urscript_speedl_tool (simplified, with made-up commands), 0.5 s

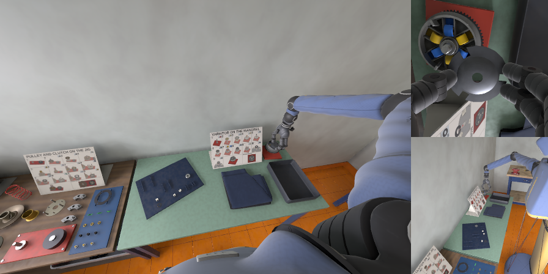R 548 786 735, -2 100 -2, 14 -2 -99, 58, tips 0 -41 176, 15 39 178, -15 39 178. Base. Camera 1736, 0 69 72, 100 1 0

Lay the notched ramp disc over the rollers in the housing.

speedl(in_tool([0.045, -0.071, 0.002, 0.00, 0.00, 0.00]), a=5)
rq_move(183)
set_thumb([0.000, 0.000, 0.000])
set_index([0.000, 0.000, 0.000])
set_middle([0.000, 0.000, 0.000])
set_base([0.000, 0.000, 0.000])
